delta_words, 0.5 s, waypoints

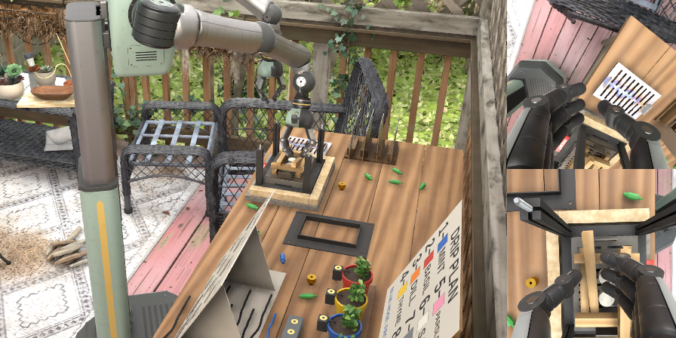R 159 973 1941, -8 94 -32, -97 0 23, 24, tips 0 -21 145, 23 20 147, 0 20 146, -23 20 147. L 78 920 2296, 1 100 -1, 98 -1 19, 15, tips 0 17 145, 23 -16 147, 0 -16 147, -23 -16 147. Base. Camera 1113, 1 47 88, 100 -2 0

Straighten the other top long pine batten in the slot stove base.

R down 9 near 2 tipnear 1 open 1t500500500i500500500m500500500r500500500 L right 0 open 1t500501500i500499500m500500500r500499500 B500500500
